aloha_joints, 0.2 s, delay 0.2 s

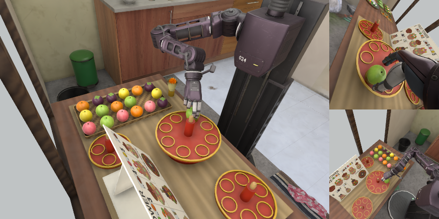R joints 69 44 -76 130 56 -68 36, 409 -24 133, 0 -1 -100, 65 76 0, 64, tips 12 1 105, 20 78 106, 5 77 105, -8 34 53, -19 33 47. Torso joints 649. Base. Camera 903 325 659, -51 -53 -67, -75 66 6
[1.196, 0.771, -1.328, 2.272, 0.981, -1.192, 0.628, 0.80, 0.012, 0.001, 0.105, 0.020, 0.078, 0.106, 0.005, 0.077, 0.105, -0.008, 0.034, 0.053, -0.019, 0.033, 0.047, 0.649, 0.000, 0.000, 0.000]

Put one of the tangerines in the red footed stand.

[1.221, 0.987, -1.286, 2.178, 1.171, -1.017, 0.372, 0.80, 0.012, 0.001, 0.105, 0.020, 0.078, 0.106, 0.005, 0.078, 0.105, -0.008, 0.033, 0.055, -0.018, 0.032, 0.050, 0.648, 0.000, 0.000, 0.000]
